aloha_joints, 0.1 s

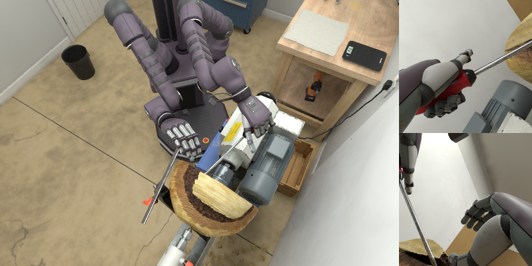R joints -18 25 -8 108 -16 -59 -15, 771 -110 1303, 94 22 -26, 20 24 95, 58, tips 15 5 140, 21 79 140, 4 78 140, -12 79 136, -27 82 120. L joints -65 58 -73 75 -3 36 35, 742 117 1260, 26 25 -93, -91 -27 -32, 0, tips 72 -109 88, 21 -28 73, 5 -28 68, -11 -28 66, -27 -36 75. Torso joints 573. Camera 1102 -148 2053, -47 9 -88, 24 97 -3
[-1.138, 1.007, -1.278, 1.303, -0.044, 0.625, 0.612, 0.00, 0.072, -0.109, 0.088, 0.021, -0.028, 0.073, 0.005, -0.028, 0.068, -0.011, -0.028, 0.066, -0.027, -0.036, 0.075, -0.318, 0.434, -0.141, 1.885, -0.287, -1.021, -0.260, 0.51, 0.015, 0.005, 0.140, 0.021, 0.079, 0.140, 0.004, 0.078, 0.140, -0.012, 0.079, 0.136, -0.027, 0.082, 0.120, 0.573]

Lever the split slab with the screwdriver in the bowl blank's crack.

[-1.070, 1.008, -1.224, 1.146, -0.108, 0.772, 0.542, 0.00, 0.071, -0.110, 0.088, 0.021, -0.028, 0.069, 0.005, -0.029, 0.064, -0.011, -0.029, 0.062, -0.027, -0.037, 0.073, -0.317, 0.436, -0.141, 1.885, -0.287, -1.022, -0.259, 0.51, 0.015, 0.005, 0.139, 0.021, 0.079, 0.140, 0.004, 0.078, 0.140, -0.012, 0.080, 0.136, -0.027, 0.082, 0.120, 0.574]
